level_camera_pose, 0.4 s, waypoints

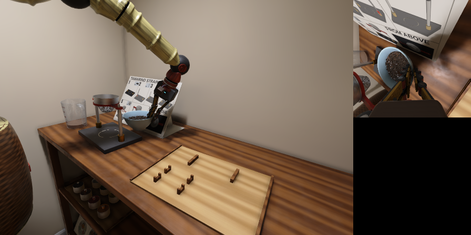R -109 274 801, -45 89 12, 85 46 -25, 8. Base. Camera 384, 1 32 95, 100 -3 0
R473568450455589512585546475008 B500500500

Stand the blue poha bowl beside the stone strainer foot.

R470570460452588503588548495000
